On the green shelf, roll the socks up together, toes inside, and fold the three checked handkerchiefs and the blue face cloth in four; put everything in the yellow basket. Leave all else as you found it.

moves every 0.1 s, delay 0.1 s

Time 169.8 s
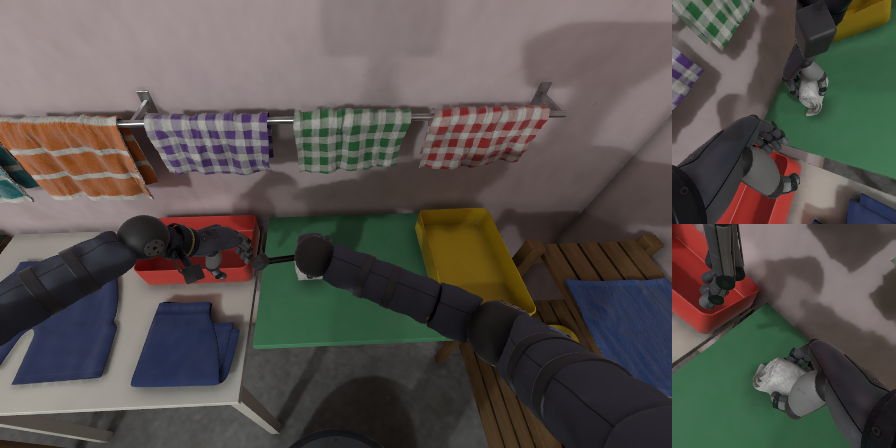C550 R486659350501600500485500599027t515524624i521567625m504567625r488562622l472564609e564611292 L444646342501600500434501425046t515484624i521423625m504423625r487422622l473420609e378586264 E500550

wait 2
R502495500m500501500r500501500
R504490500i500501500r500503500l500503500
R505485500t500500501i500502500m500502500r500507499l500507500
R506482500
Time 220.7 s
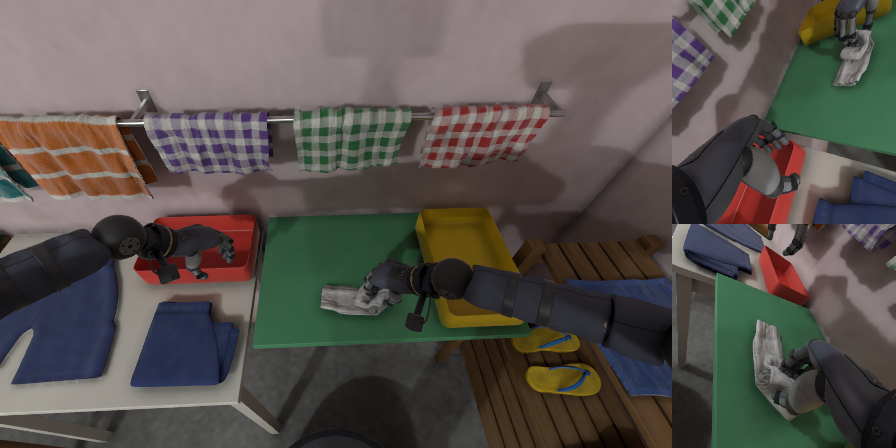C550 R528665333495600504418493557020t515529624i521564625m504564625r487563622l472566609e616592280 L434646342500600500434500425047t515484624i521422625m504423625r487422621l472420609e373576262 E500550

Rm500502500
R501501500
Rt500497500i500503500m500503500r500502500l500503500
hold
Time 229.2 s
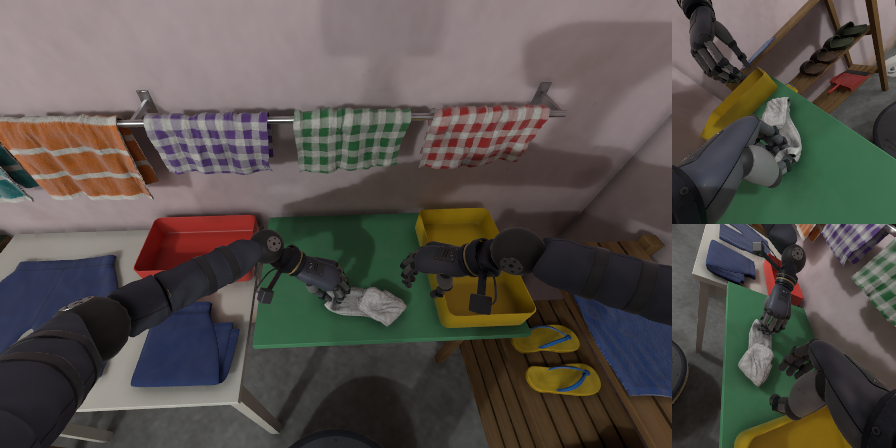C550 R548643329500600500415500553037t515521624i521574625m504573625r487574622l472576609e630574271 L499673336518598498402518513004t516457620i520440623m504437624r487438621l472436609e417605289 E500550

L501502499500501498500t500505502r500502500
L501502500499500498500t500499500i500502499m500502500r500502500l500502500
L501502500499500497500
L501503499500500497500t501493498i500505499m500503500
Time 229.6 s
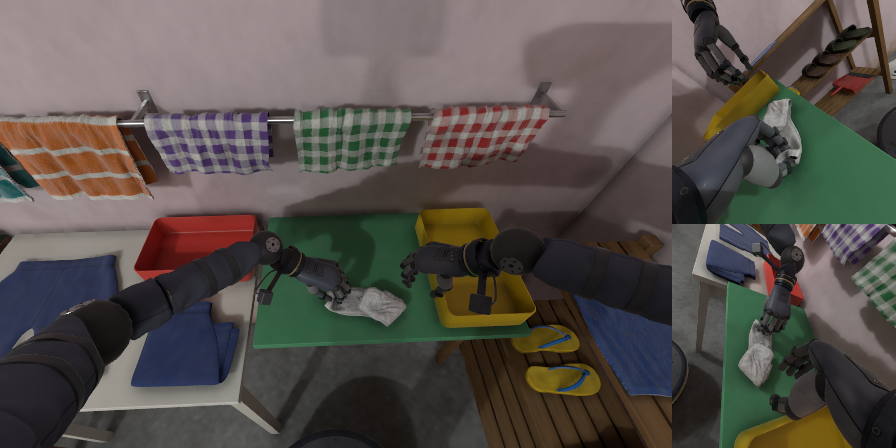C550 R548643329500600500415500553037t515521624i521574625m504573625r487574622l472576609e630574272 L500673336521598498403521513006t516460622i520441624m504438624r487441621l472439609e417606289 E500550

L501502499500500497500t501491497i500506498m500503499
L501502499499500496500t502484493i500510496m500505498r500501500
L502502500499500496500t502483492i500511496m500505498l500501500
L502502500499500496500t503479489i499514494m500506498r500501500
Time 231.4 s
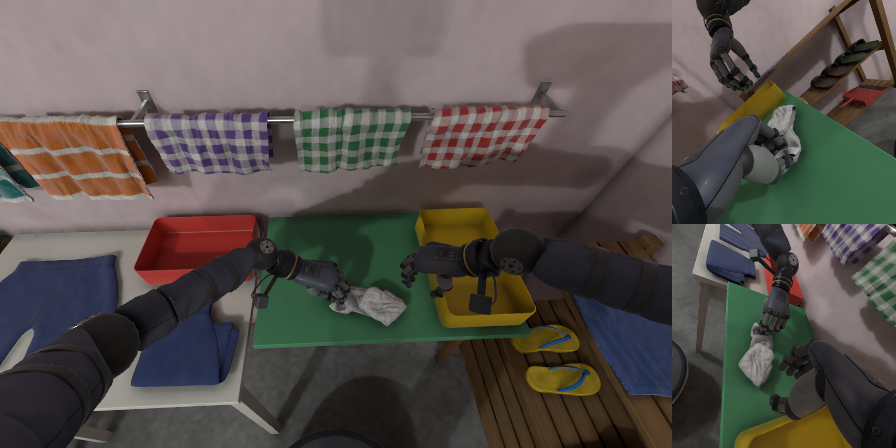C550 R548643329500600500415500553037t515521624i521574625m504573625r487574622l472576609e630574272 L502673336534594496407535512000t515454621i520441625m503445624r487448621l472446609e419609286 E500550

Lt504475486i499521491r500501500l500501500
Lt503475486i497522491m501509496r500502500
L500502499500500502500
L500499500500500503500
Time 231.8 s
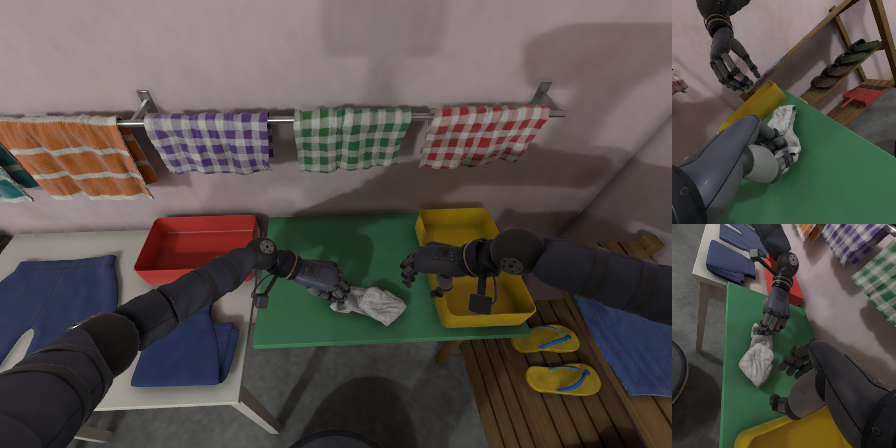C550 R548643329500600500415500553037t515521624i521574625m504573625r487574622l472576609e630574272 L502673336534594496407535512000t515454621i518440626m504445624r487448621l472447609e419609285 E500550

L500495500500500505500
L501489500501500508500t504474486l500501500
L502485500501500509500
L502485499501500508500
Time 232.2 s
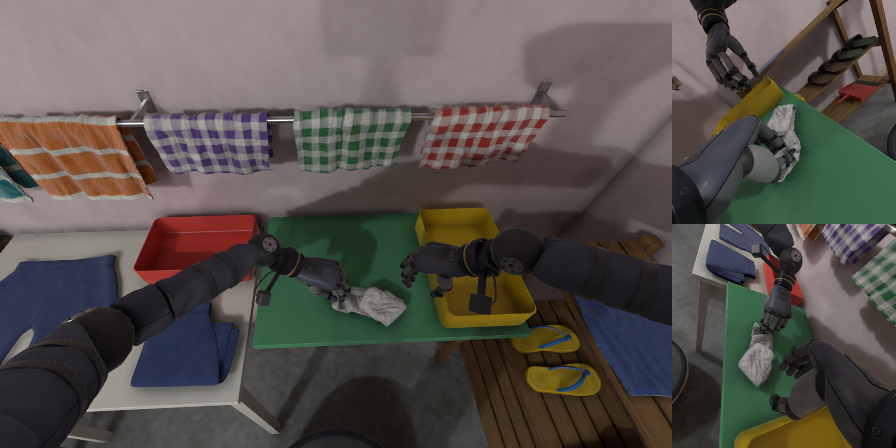C550 R548643328500600500415500553037t515521624i521574625m504573625r487574622l472576609e630574271 L501671335527596497405527513000t516454621i516440626m504445624r487450621l472447609e417607287 E500550

L501486499501500508500i503524490
L501486500501500509500m501510496
L501487501501500508500t503474485
L501490500500500506500r500501500l500501500
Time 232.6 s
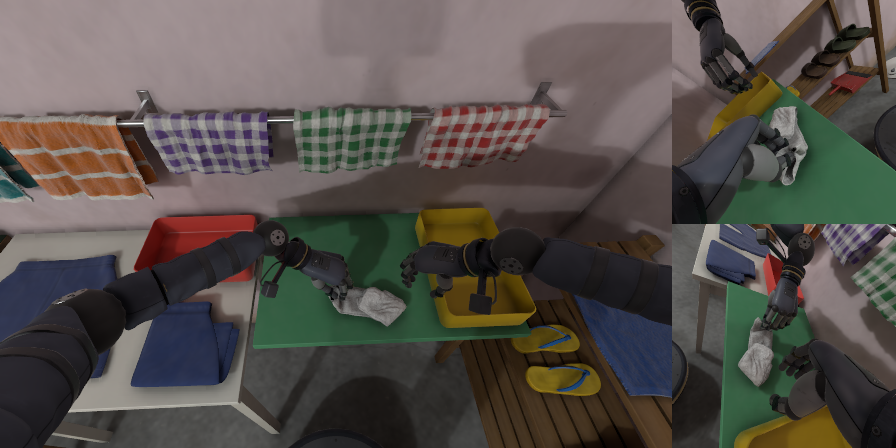C550 R548643329500600500415500553037t515521624i521574625m504573625r487574622l472576609e630574271 L502665335514599498402514513000t519453621i523440627m504447624r487450621l472448609e415601292 E500550

L500494499t500474485
L500497499500500501500i494524490
hold
L500500500
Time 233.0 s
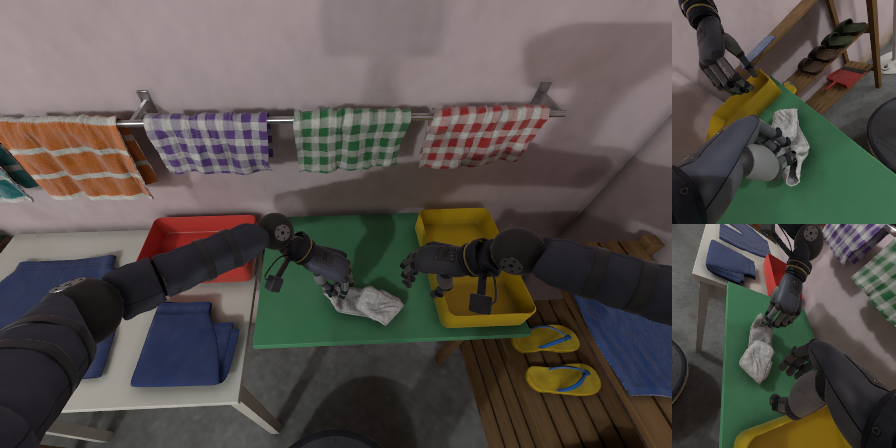C550 R548643329500600500415500553037t515521624i521574625m504573625r487574622l472576609e630574271 L502662335508600498401508513000t520453621i525441627m505449624r487451621l472449609e415599294 E500550

hold
Lm500507497r500501500
hold
hold
Ll501501500
Lt500473485
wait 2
R504499500 L501495500
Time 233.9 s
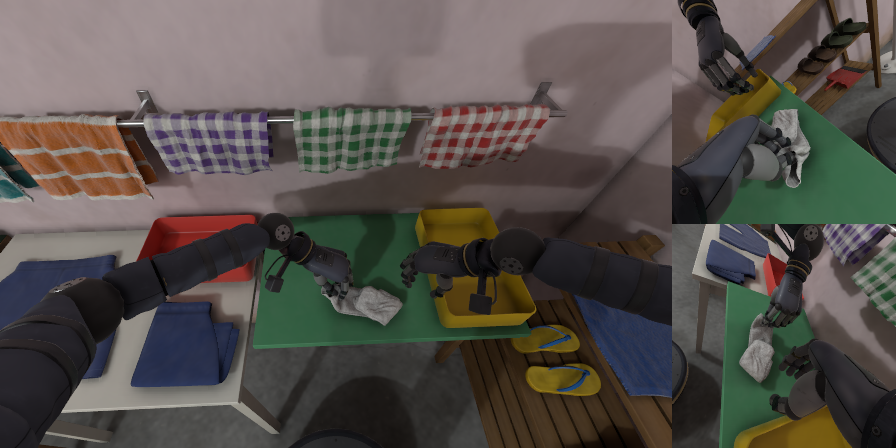C550 R548643329500600500415500553037t515521624i521574625m504573625r487574622l472576609e630574271 L502662335508600498401508513000t520452622i526440627m504450624r487451621l473450609e415599294 E500550

R508498499 L503489500500499500500
R513496499 L504483501500498501500i494525489
R516495498 L505479501500497501500e496488507
R517495498 L505477501501497501500
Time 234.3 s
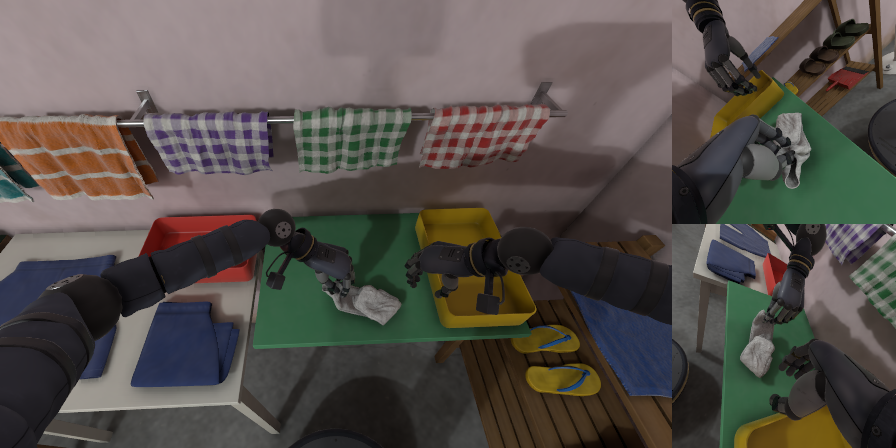C550 R551643328501600500415500553037t515521624i521574625m504573625r487574622l472576609e632572269 L503657335508600498401508511000t519452622i524440627m504450624r487451621l473450609e415597294 E500550

R517495498 L505477500500498501500i499527489
R517495499 L505477500500497501500
R517495499 L506476501500497501500
R517495498 L506477500500497501500
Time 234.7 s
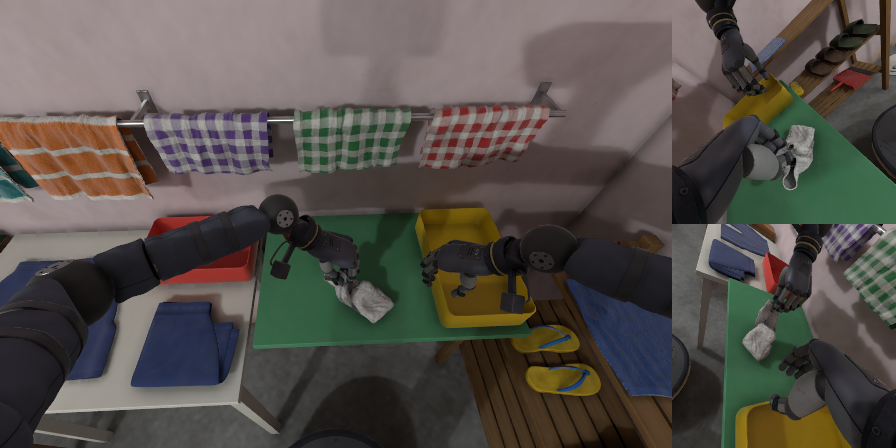C550 R559640328500600500415500553037t515521624i521574625m504573625r487574622l472576609e635568264 L505647336506600500400506507000t519452622i518439627m504450624r487451621l473450609e413592297 E500550

R516495498 L508478500500497500500
R515497498 L509479500500497500500
R514497498 L511479500500497500500
R512498499 L512480500500496500500
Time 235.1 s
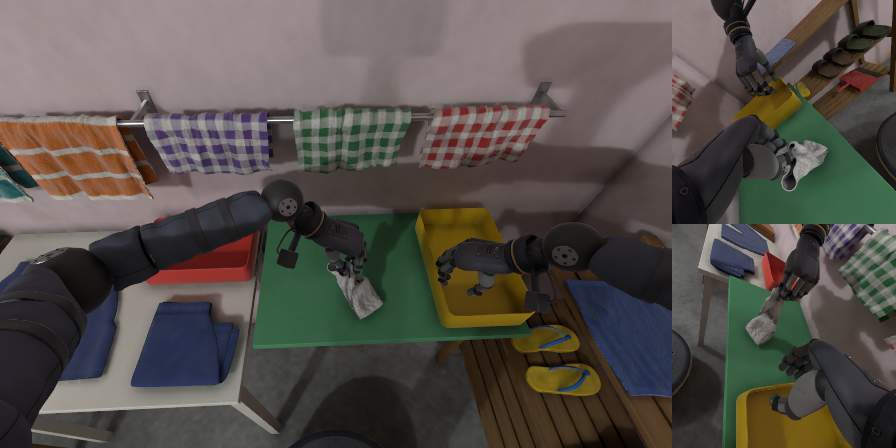C550 R566638327500600500415500553037t515521624i521574625m504573625r487574622l472576609e637565260 L508637336505600500400505502000t519452622i518439627m504450624r487452621l473450609e413589300 E500550

R512498499 L513481500500496500500
R511498499 L514480499500496500500
R512498498 L514480499500496500500
R512498498 L513481500500496500500
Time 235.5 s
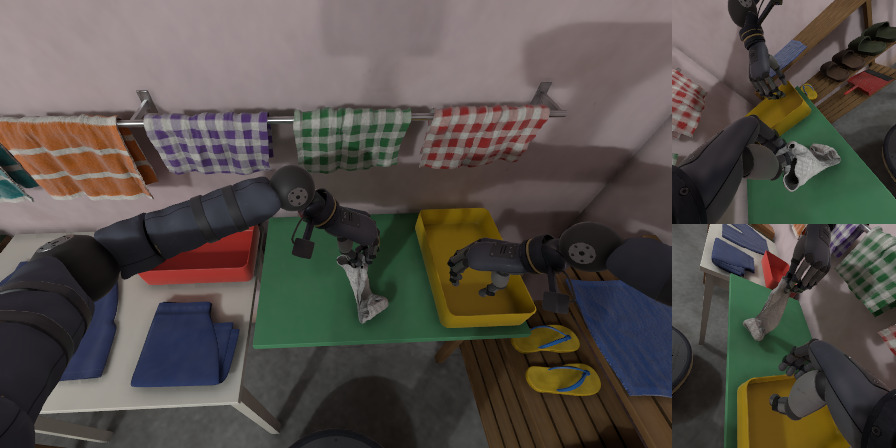C550 R571637327500600500415500553037t515521624i521574625m504573625r487574622l472576609e638563257 L514629336505600500400505496000t519452622i518439627m504450624r487452621l473450609e416586303 E500550

R511498499 L513481499500497500500e508489509
R511498499 L513480499500497500500
R511498499 L513481500500496500500
R510498499 L513481500500496500500
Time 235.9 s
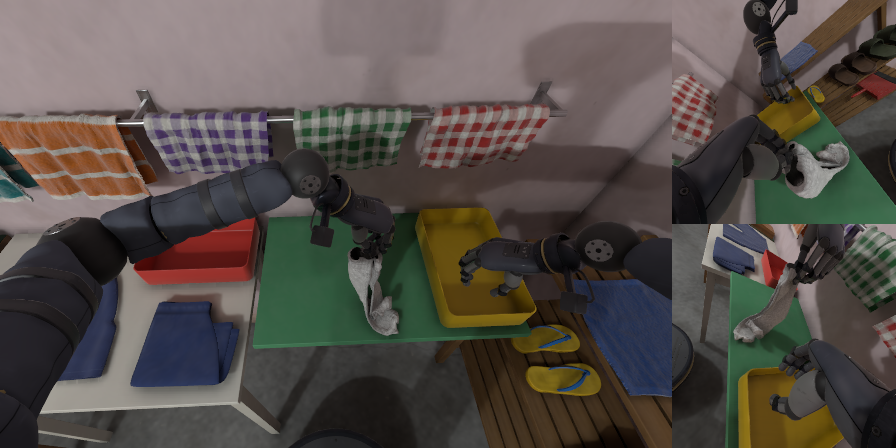C550 R576636326500600500415500553037t515521624i521574625m504573625r487574622l472576609e639561254 L520620336505600500401505491000t519452622i518439627m504450624r487452621l473450609e420581307 E500550

R509499499 L513480500500496500500
R507499499 L513480499500496500500
R505499499 L513480500500496500500
R504499500 L513480500500496500500
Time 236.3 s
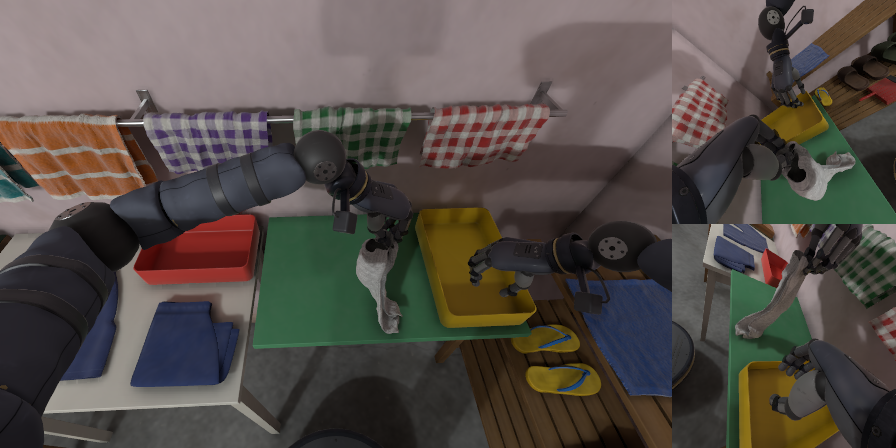C550 R580636326500600500415500553037t515521624i521574625m504573625r487574622l472576609e640559252 L526611336505600501401505484000t519452622i518439627m504450624r487452621l473450609e425577310 E500550

R504500500 L512480501500495500500
R503500500 L512480501500495500500
R503500500 L511480501501496500500
L509484500501497500500
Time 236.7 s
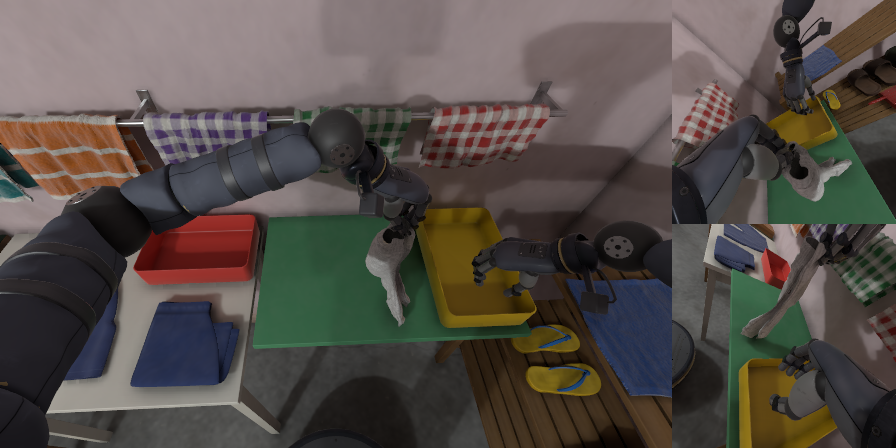C550 R582636326500600500415500553037t515521624i521574625m504573625r487574622l472576609e640559251 L532602337505600501403505477000t519452622i518439627m504450624r487452621l473450609e430573313 E500550

R502500500 L506489500500497500500
L503495500
L501498500
hold
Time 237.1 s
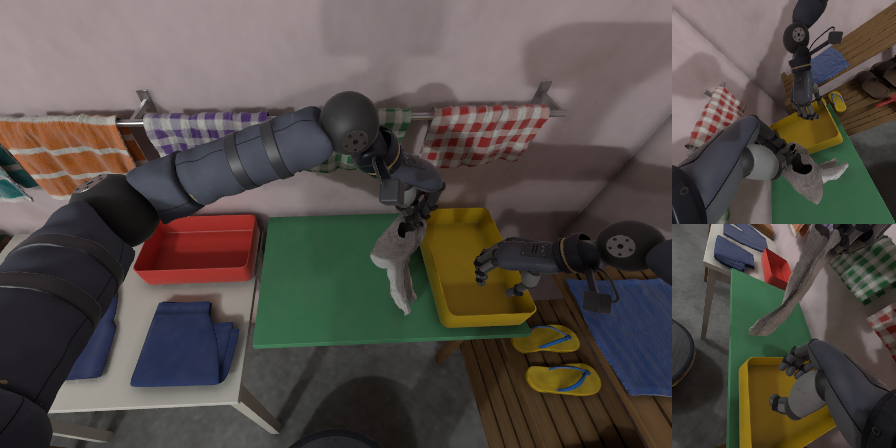C550 R583636326500600500415500553037t515521624i521574625m504573625r487574622l472576609e640559251 L535597337505600501404505474000t519452622i518439627m504450624r487452621l473450609e433570314 E500550

hold
hold
hold
hold
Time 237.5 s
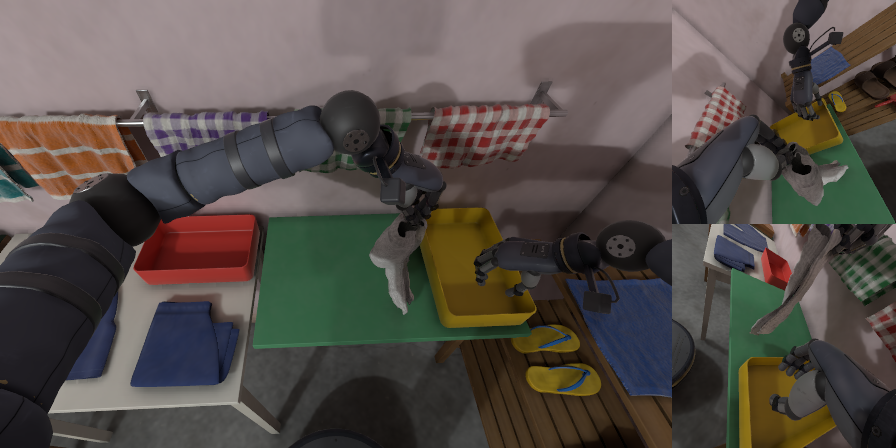C550 R583636326500600500415500553037t515521624i521574625m504573625r487574622l472576609e640559251 L535597337505600501404505474000t519452622i518439627m504450624r487452621l473450609e433570314 E500550

hold
hold
hold
hold
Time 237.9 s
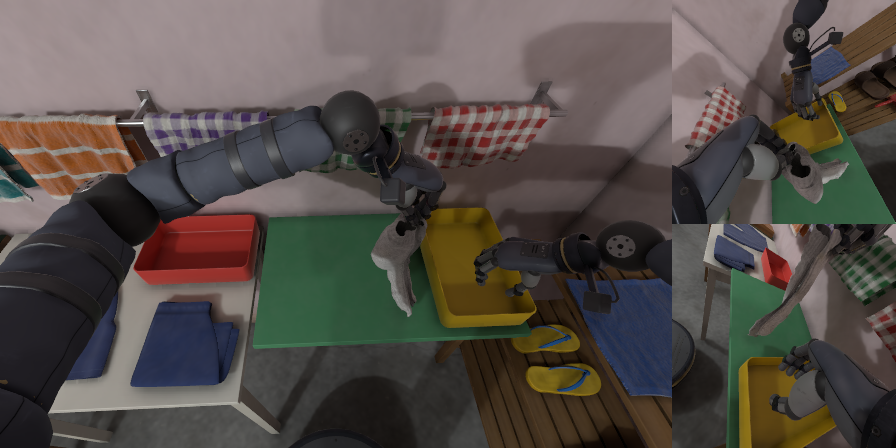C550 R583636326500600500415500553037t515521624i521574625m504573625r487574622l472576609e640559251 L535597337505600501404505474000t519452622i518439627m504450624r487452621l473450609e433570314 E500550

hold
hold
hold
hold
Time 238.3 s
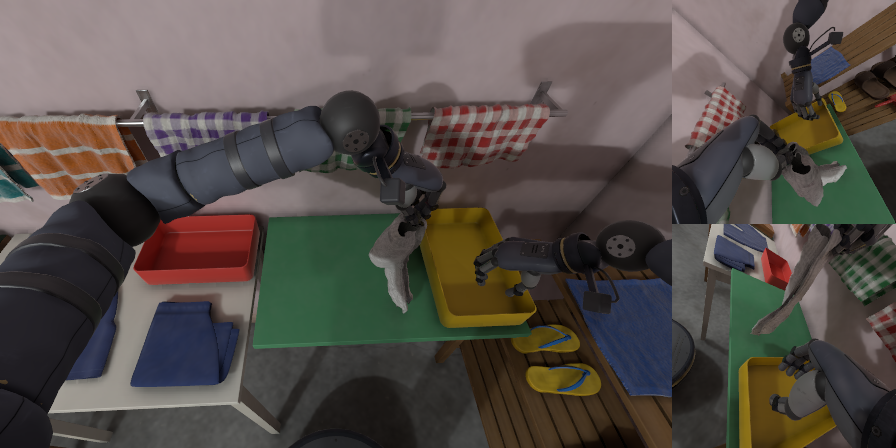C550 R583636326500600500415500553037t515521624i521574625m504573625r487574622l472576609e640559251 L535597337505600501404505474000t519452622i518439627m504450624r487451621l473450609e433570314 E500550

hold
hold
hold
hold
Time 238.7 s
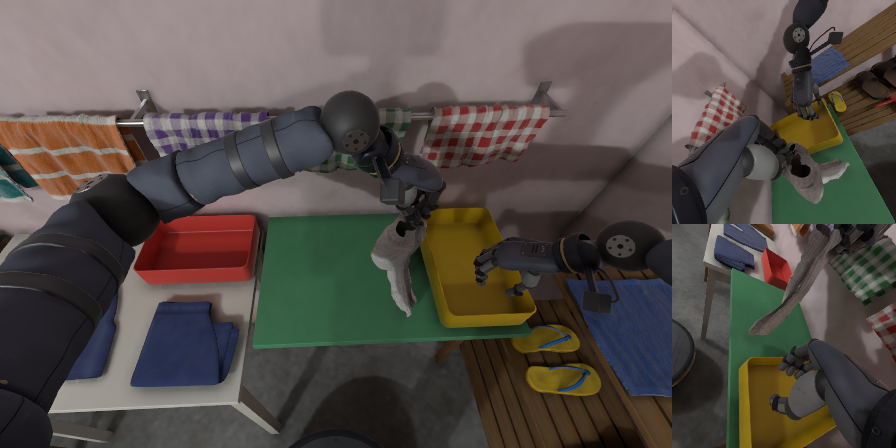C550 R583636326500600500415500553037t515521624i521574625m504573625r487574622l472576609e640559251 L535597337505600501404505474000t519452622i518439627m504450624r487452621l473450609e433570314 E500550

hold
hold
hold
hold
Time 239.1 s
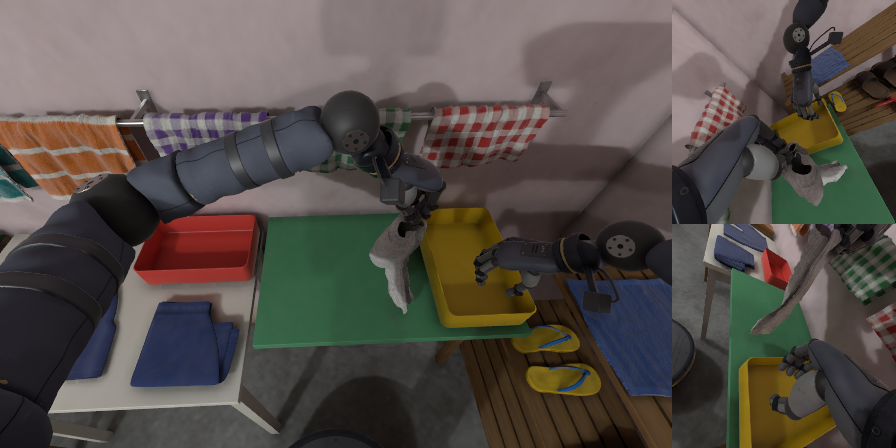C550 R583636326500600500415500553037t515521624i521574625m504573625r487574622l472576609e640559251 L535597337505600501404505474000t519452622i518439627m504450624r487452621l473450609e433570314 E500550

hold
hold
hold
hold
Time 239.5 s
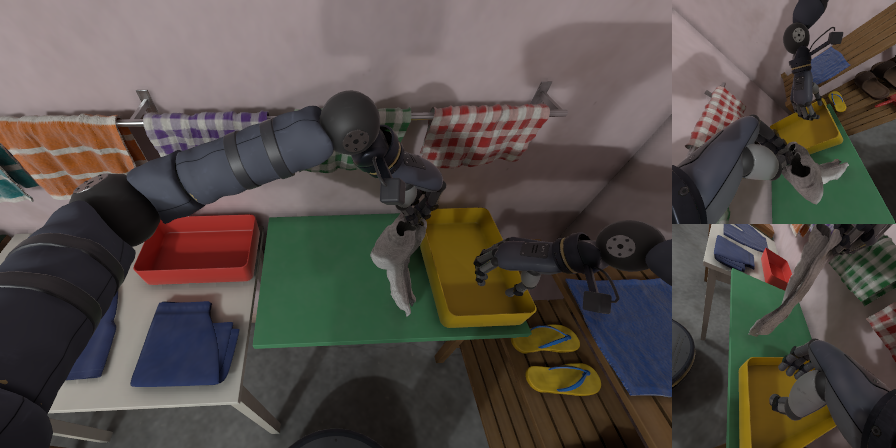C550 R583636326500600500415500553037t515521624i521574625m504573625r487574622l472576609e640559251 L535597337505600501404505474000t519452622i518439627m504450624r487452621l473450609e433570314 E500550

L499503501
L497506503
L495510506
L494512507
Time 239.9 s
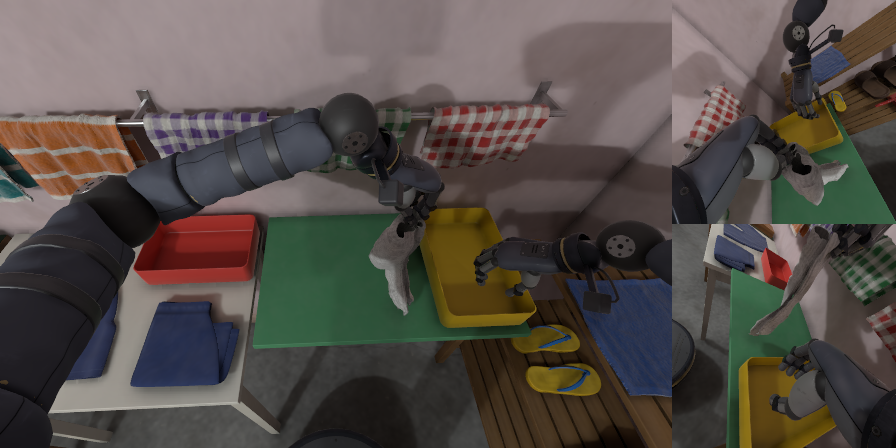C550 R583636326500600500415500553037t515521624i521574625m504573625r487574622l472576609e640559251 L534598337505600501404505474000t519452622i518439627m504450624r487452621l473450609e433570314 E500550

L493513506
L491513505500500499500
L489513504500499499500
L487512504500499499500
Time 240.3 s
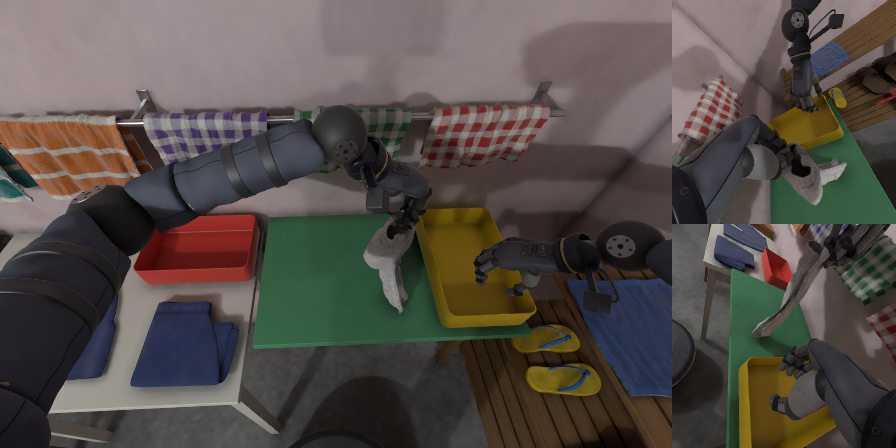C550 R583636326500600500415500553037t515521624i521574625m504573625r487574622l472576609e640559251 L531604340505600501404506474000t519452622i518439627m504450624r487451621l473450609e430574313 E500550

L486511503
L485512502500499499500
L485512503
L485512503501499499500e485505493
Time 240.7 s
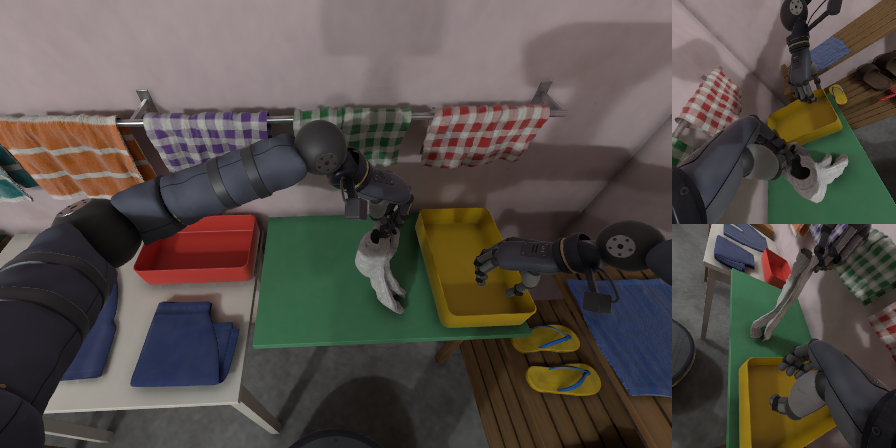C550 R583636326500600500415500553037t515521624i521574625m504573625r487574622l472576609e640559251 L525609341507600502404507472000t519452622i518439627m504450624r487452621l473450609e424577310 E500550

L485512502e485503493
L485512502500499499500
L484513502500499499500
L484513502500499499500
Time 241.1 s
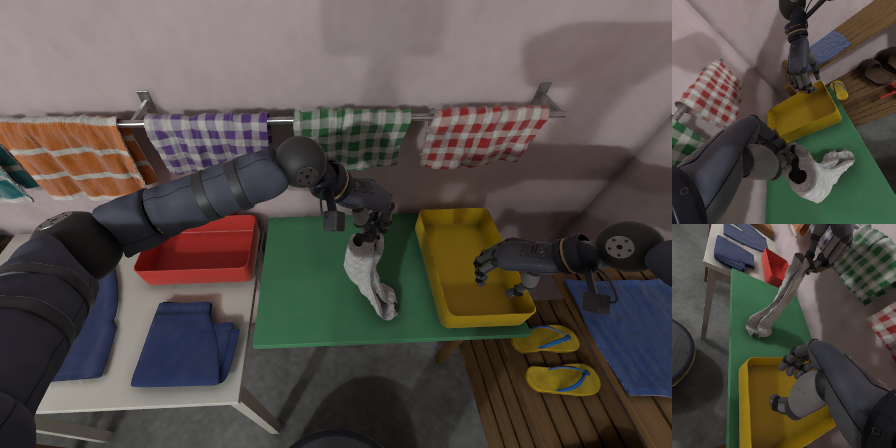C550 R583636326500600500415500553037t515521624i521574625m504573625r487574622l472576609e640559251 L518615343508600502405508471000t519452622i518439627m504450624r487452621l473450609e418580307 E500550

L484513502
L484514502500500499500
L484514501
L484514501500499499500
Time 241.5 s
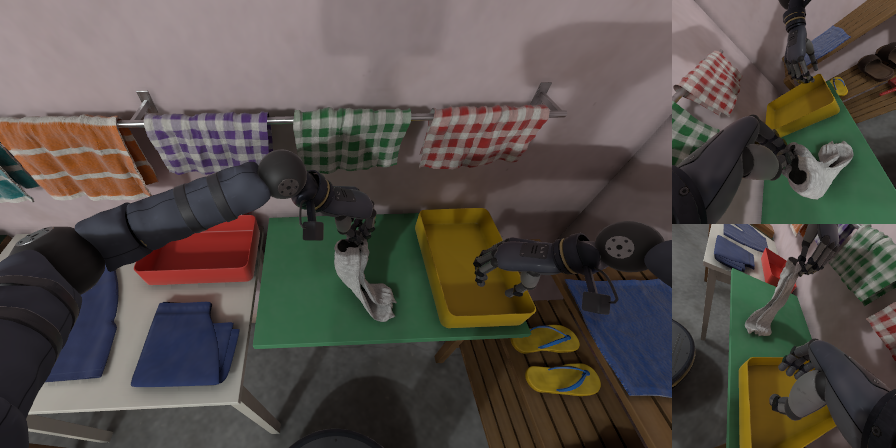C550 R583636326500600500415500553037t515521624i521574625m504573625r487574622l472576609e640559251 L511621344509600503405510470000t519452622i518439627m504450624r487452621l473450609e412583303 E500550

L484513501501499499500
L484514501
L484514502
L483515501500500499500
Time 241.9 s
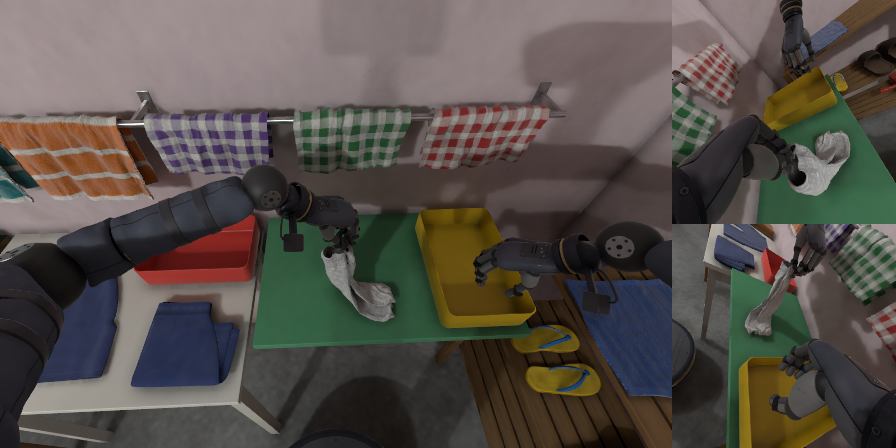C550 R583636326500600500415500553037t515521624i521574625m504573625r487574622l472576609e640559251 L504628344511599504405511470000t519452622i518439627m504450624r487452621l473450609e407585298 E500550

L484514501
L483514501500499499500
L484514501
L483514501
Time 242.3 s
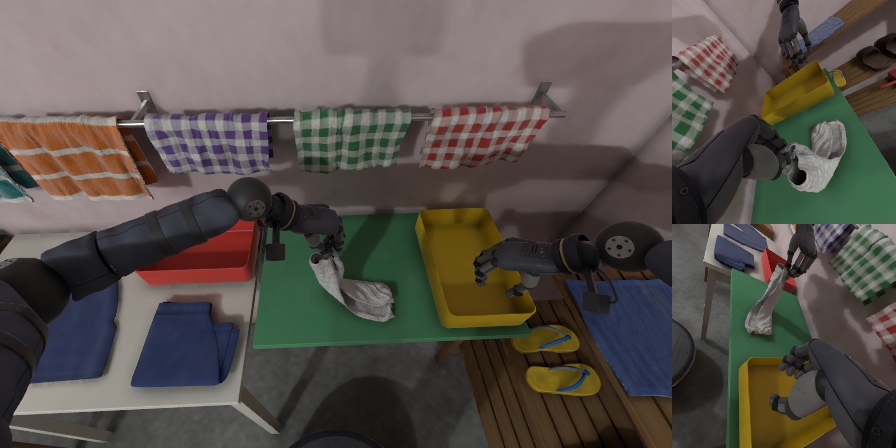C550 R583636326500600500415500553037t515521624i521574625m504573625r487574622l472576609e640559251 L497634344512599504406513469000t519452622i518439627m504450624r487451621l473450609e402587293 E500550

L484514502501500499500
L485515501
L486515500500500499500
L486514500
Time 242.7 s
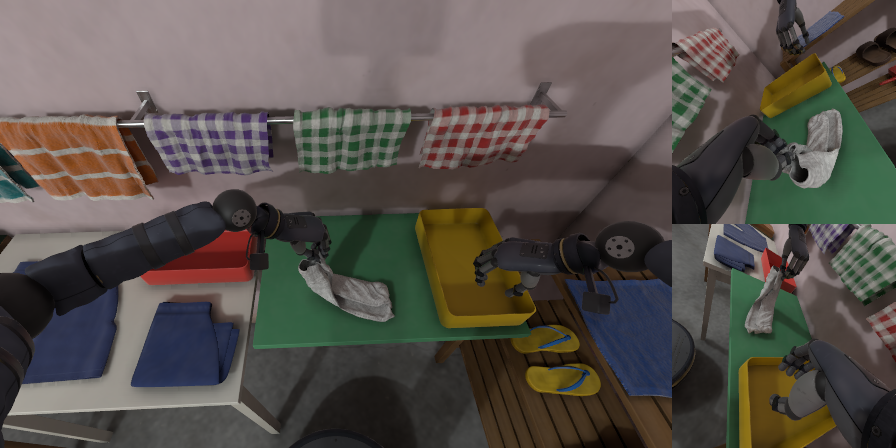C550 R583636326500600500415500553037t515521624i521574625m504573625r487574622l472576609e640559251 L490641345513599505406514469000t519452622i518439627m504450624r487452621l473450609e398589289 E500550

L486514500500500499500
L487514499
L487515499501500499500e493501493
L487514499
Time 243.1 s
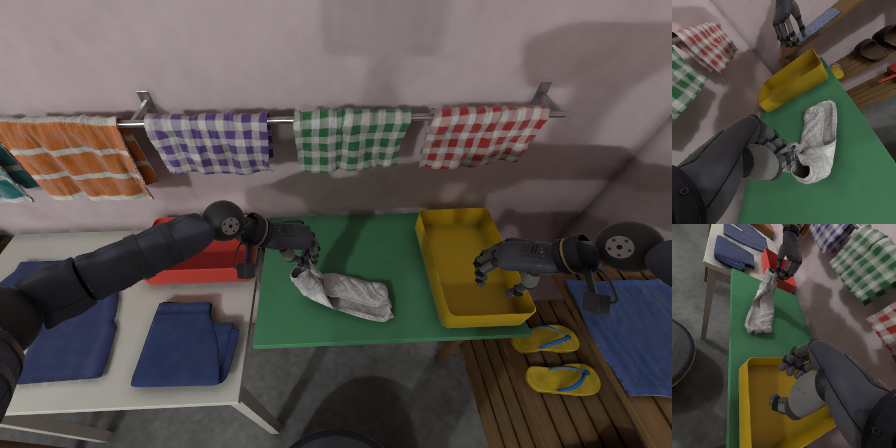C550 R583636326500600500415500553037t515521624i521574625m504573625r487574622l472576609e640559251 L484647345515599504406515469000t519452622i518439627m504450624r487452621l473450609e396591285 E500550

L487514499500500499500
L487515499
L487515500500500499500
L487514499501500499500
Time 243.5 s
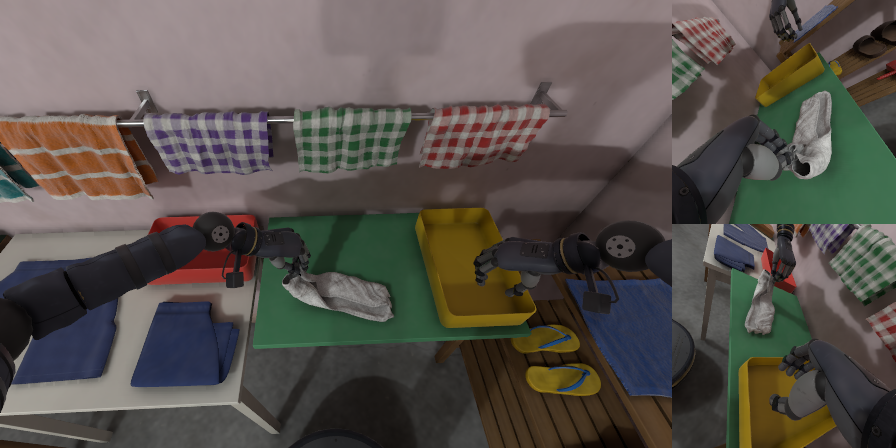C550 R583636326500600500415500553037t515521624i521574625m504573625r487574622l472576609e640559251 L478653344516599505406517469000t519452622i518439627m504450624r487452621l473450609e393592282 E500550

L487514499501500499500
L488515499
L487515500500499499500
L487514500
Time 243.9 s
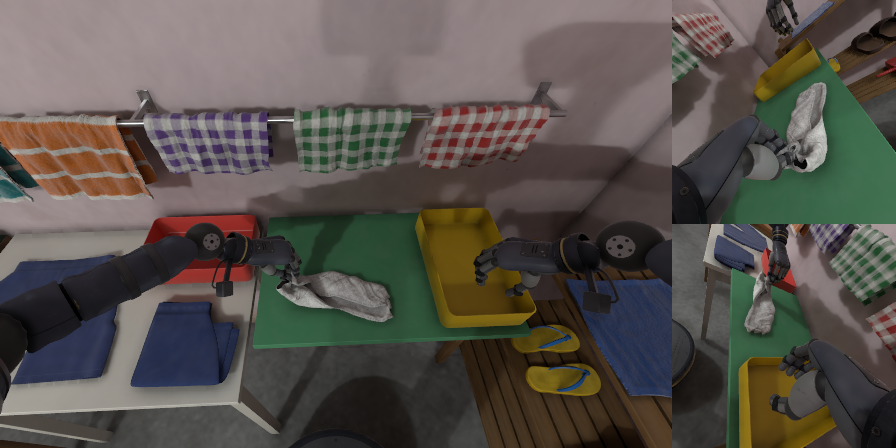C550 R583636326500600500415500553037t515521624i521574625m504573625r487574622l472576609e640559251 L473660344518598506407518470000t519452622i518439627m504450624r487452621l473450609e392594279 E500550

L487514499501500499500
L488514499
L490512499500500499500
L493508500
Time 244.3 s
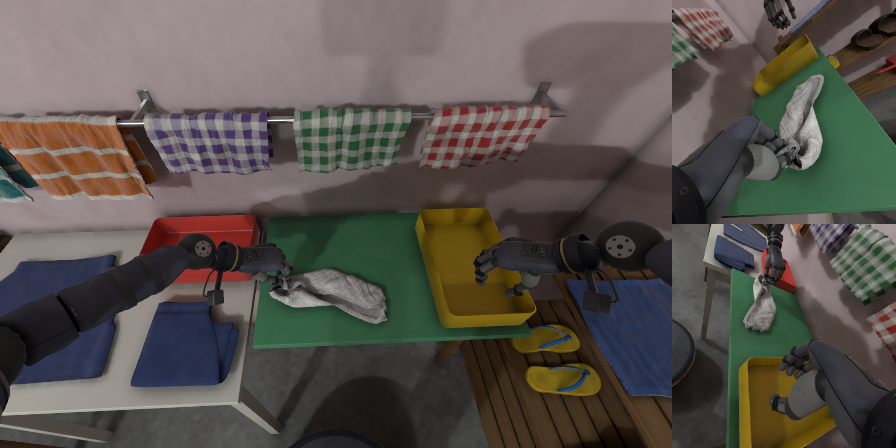C550 R583636326500600500415500553037t515521624i521574625m504573625r487574622l472576609e640559251 L467666344519598507407520469000t519452622i518439627m504450624r487452621l473450609e392597275 E500550

L496504500
hold
hold
hold
L500502500500500501500
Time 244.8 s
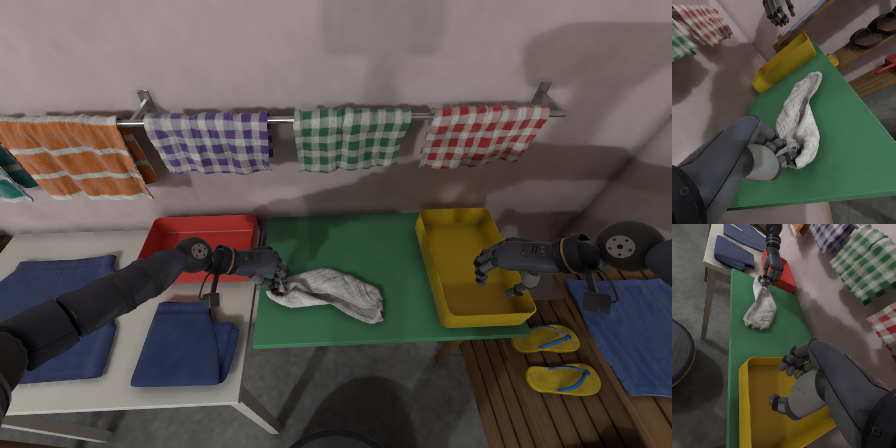C550 R583636326500600500415500553037t515521624i521574625m504573625r487574622l472576609e640559251 L465668344520598506407521469000t519452622i518439627m504450624r487452621l473450609e392598274 E500550

L500504500500500502500t501475485
L500504500499500503500t500482490i502522491m500503498r500498500l499498500
L499503500t497499499i502511496m500496500r500493500l499493500
L498502499499500502500t496512503i502503498m500491502r500492500l500493500
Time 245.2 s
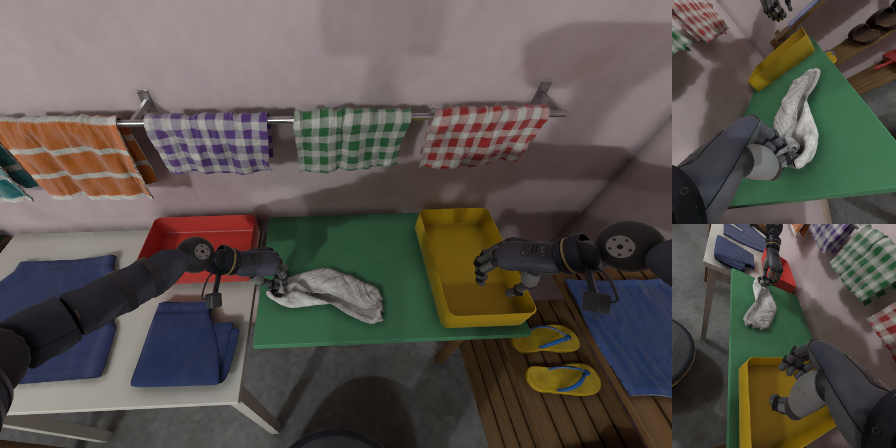C550 R583636326500600500415500553037t515521624i521574625m504573625r487574622l472576609e640559251 L465670344517598506407518469000t520452622i520439627m504450623r487451621l473449609e393598275 E500550

L498501498t494514503r500492500l500494500
L497500499500500501500t495517503i501499499m500489502r500492500l500492500
L497500499500500501500t498509501m500495501r500495500l500494500
L498500499t500506500i500494500m500495500r500494500l500493500
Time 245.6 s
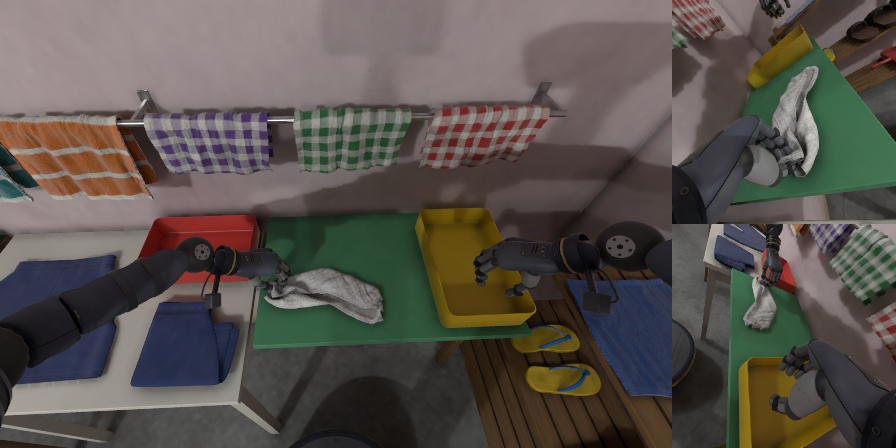C550 R583636326500600500415500553037t515521624i521574625m504573625r487574622l472576609e640559251 L464670343515599505406515469013t515468625i521441625m504439626r487440621l472439609e393598275 E500550

L498500499500500501500t501501499i500497500
L497500499t501504499i500494500m500495499r500494500l500494500
L497499499499500501500t500502500i500497500m500497500r500497500l500496500
L497500499499500502500t500505500i500494500m500495500r500495500l500494500
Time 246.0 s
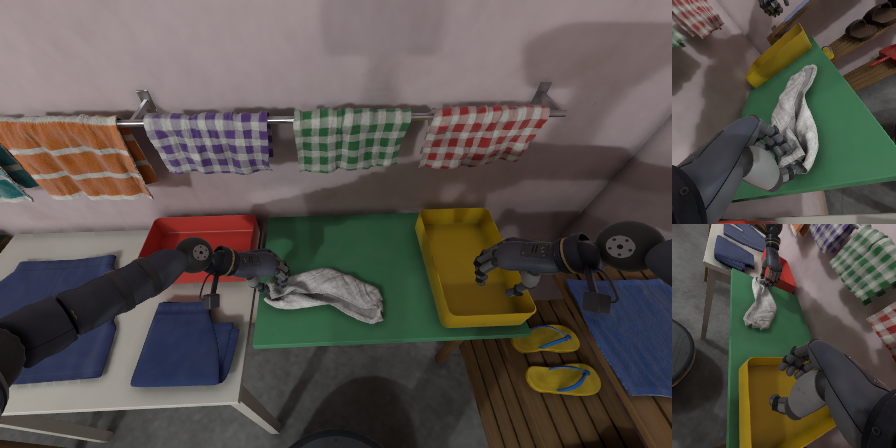C550 R583636326500600500415500553037t515521624i521574625m504573625r487574622l472576609e640559251 L463670343513599505406514469022t515472624i521435625m504434625r487434621l472432609e392597275 E500550

Lt500504500r500496500
L498500500500500501500t500506500i500494500m500495500r500494500l500495500
L497500499t500504500i500497500r500497500
L497500499500500501500t500505500i500495500m500495500r500495500l500495500
